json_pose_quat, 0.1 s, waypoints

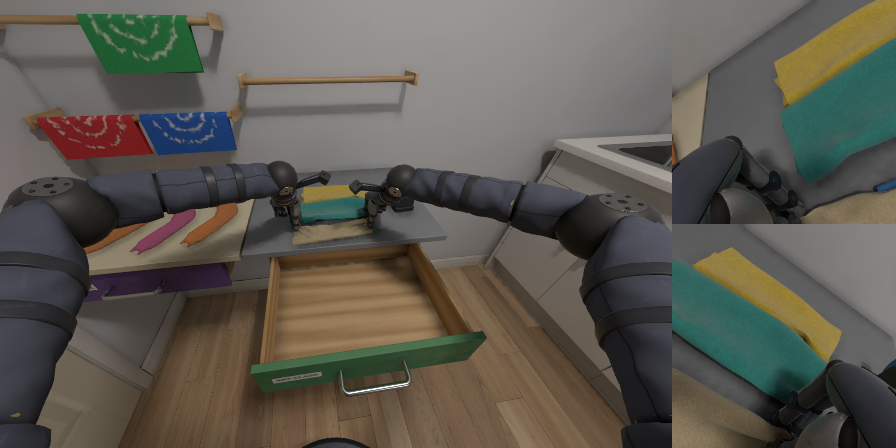R 688 -104 821, -1 8 -100, 99 15 0, 0, tips 15 39 125, 24 50 125, 6 47 125, -10 41 60, -21 40 54. L 663 122 827, -7 -7 -99, -95 -30 9, 0, tips 15 -38 125, 24 -48 125, 8 -48 126, -10 -43 56, -22 -41 51. Base. Head 0 39. Camera 136 0 1256, 78 0 -63, 0 -100 0
{"right": {"position": [0.688, -0.104, 0.821], "rotation": [0.031, -0.653, -0.756, -0.029], "gripper": 0.000, "thumb": [0.015, 0.039, 0.125], "index": [0.024, 0.050, 0.125], "middle": [0.006, 0.047, 0.125], "ring": [-0.010, 0.041, 0.060], "little": [-0.021, 0.040, 0.054]}, "left": {"position": [0.663, 0.122, 0.827], "rotation": [0.050, 0.806, -0.590, -0.006], "gripper": 0.000, "thumb": [0.015, -0.038, 0.125], "index": [0.024, -0.048, 0.125], "middle": [0.008, -0.048, 0.126], "ring": [-0.010, -0.043, 0.056], "little": [-0.022, -0.041, 0.051]}, "base": [0.000, 0.000, 0.000], "head": [-0.001, 0.681]}

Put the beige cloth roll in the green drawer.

{"right": {"position": [0.688, -0.103, 0.821], "rotation": [0.031, -0.650, -0.759, -0.028], "thumb": [0.015, 0.045, 0.124], "index": [0.023, 0.046, 0.125], "middle": [0.006, 0.045, 0.124]}, "left": {"position": [0.665, 0.122, 0.822], "rotation": [0.050, 0.806, -0.590, -0.005], "thumb": [0.016, -0.054, 0.120], "index": [0.021, -0.040, 0.122], "middle": [0.006, -0.040, 0.122], "ring": [-0.010, -0.042, 0.056], "little": [-0.021, -0.041, 0.051]}, "base": [-0.001, 0.000, -0.001], "head": [-0.013, 0.677]}
